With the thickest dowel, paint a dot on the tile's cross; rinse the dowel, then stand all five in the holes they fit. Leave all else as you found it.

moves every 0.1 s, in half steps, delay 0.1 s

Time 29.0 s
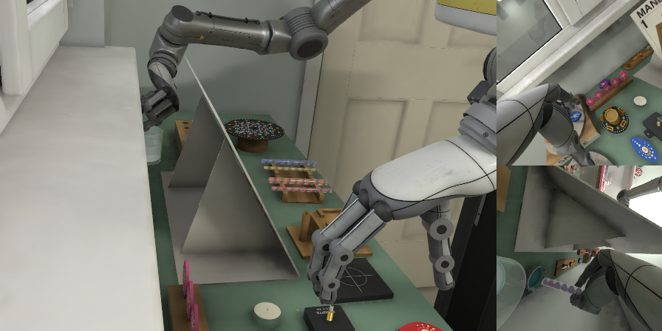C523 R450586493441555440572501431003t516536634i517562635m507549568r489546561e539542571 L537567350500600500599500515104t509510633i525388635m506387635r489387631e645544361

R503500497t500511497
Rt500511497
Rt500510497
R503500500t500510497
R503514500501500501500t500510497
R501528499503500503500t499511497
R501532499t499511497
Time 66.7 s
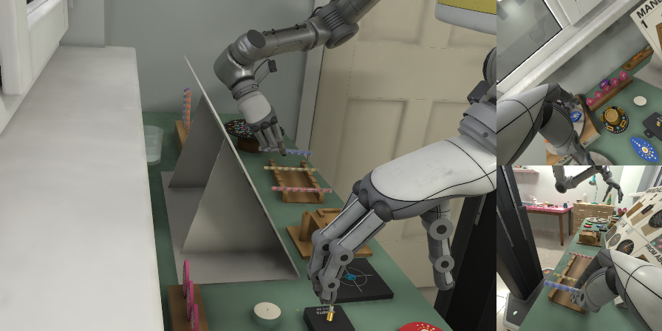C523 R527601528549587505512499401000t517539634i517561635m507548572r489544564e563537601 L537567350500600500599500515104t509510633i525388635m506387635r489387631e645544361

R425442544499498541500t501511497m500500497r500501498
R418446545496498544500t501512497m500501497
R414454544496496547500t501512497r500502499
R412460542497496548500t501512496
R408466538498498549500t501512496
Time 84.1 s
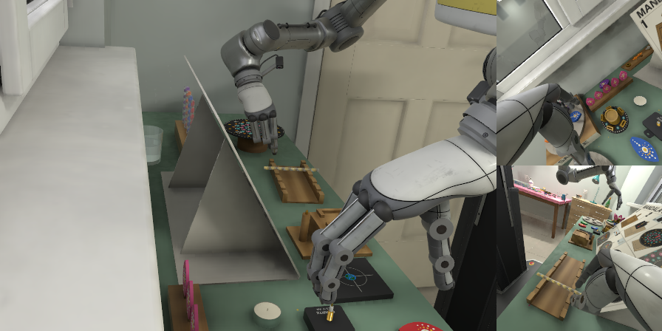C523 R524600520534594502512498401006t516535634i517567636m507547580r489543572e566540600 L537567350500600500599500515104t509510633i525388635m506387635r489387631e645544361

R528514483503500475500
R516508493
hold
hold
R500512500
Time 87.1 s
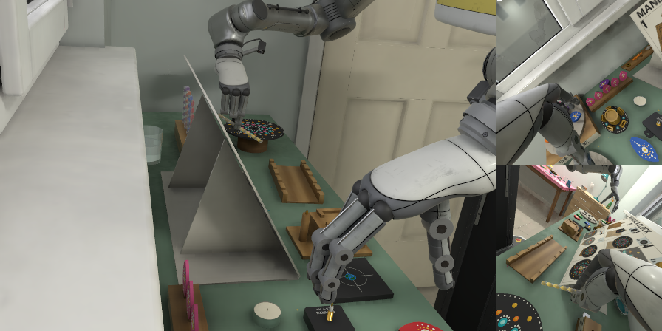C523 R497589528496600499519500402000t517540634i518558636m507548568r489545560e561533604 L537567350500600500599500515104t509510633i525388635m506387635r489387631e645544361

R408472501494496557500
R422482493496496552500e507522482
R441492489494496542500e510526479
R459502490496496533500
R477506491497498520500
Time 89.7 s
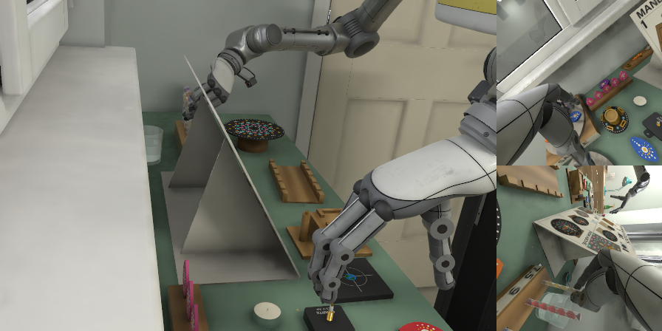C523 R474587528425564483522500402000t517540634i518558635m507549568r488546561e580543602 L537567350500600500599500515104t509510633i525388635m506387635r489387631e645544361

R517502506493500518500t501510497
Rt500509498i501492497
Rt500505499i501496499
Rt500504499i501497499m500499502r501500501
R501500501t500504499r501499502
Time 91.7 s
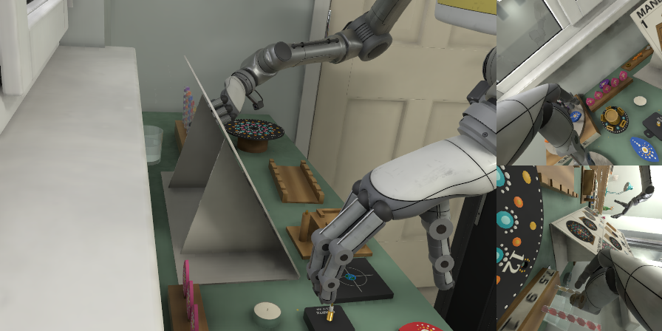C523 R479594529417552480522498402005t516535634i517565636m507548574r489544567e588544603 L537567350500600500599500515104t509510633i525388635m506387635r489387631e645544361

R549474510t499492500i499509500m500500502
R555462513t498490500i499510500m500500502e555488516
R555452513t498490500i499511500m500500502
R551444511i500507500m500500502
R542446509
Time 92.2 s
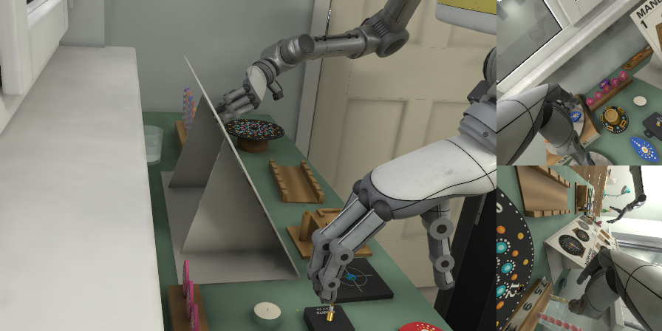C523 R492586533417552480522498402023t514524634i516577636m507548578r489543571e601540608 L537567350500600500599500515104t509510633i525388635m506387635r489387631e645544361

R530456507m500499501
R518470504m500499501
hold
hold
hold
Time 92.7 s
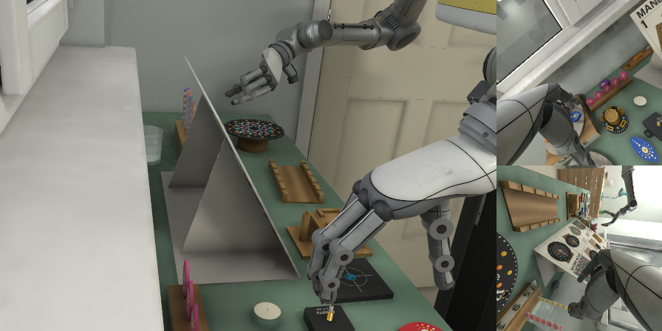C523 R499576534417552480522498402027t514521634i516581636m507547580r489543571e608536611 L537567350500600500599500515104t509510633i525388635m506387635r489387631e645544361

hold
R503498500
hold
hold
hold
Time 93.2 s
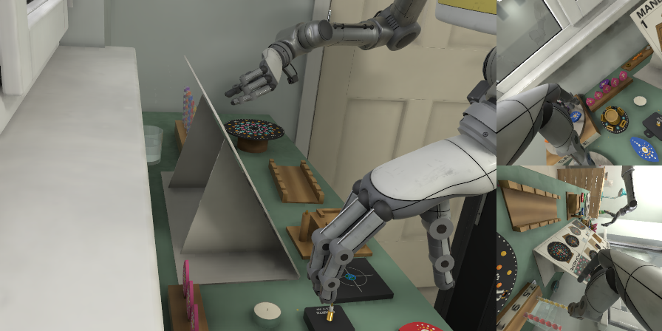C523 R499576534417552480522498402027t514520634i516581636m507547580r489543571e608536611 L537567350500600500599500515104t509510633i525388635m506387635r489387631e645544361

hold
hold
hold
hold
hold
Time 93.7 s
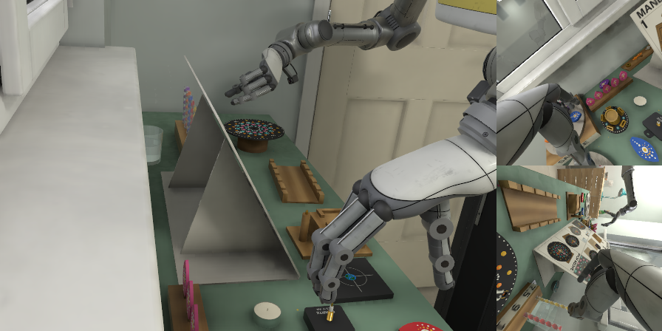C523 R499576534417552480522498402027t514520634i516581636m507547580r489543571e608536611 L537567350500600500599500515104t509510633i525388635m506387635r489387631e645544361

done
